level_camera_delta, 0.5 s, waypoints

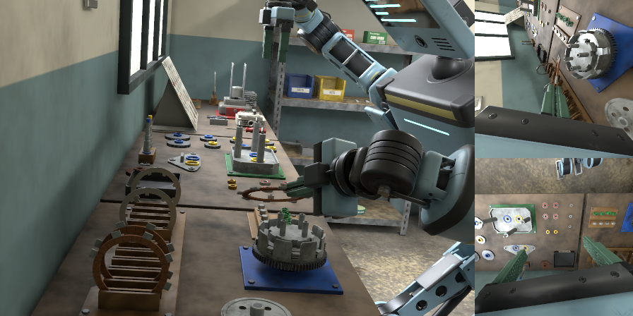R 101 72 1440, 0 100 0, 27 0 -96, 110. L 117 254 858, -49 44 76, 3 87 -49, 2. Base. Camera 434, 2 24 97, 100 -8 0

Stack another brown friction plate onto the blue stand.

R499501500500500500500 L535541522534505492498 B500500500
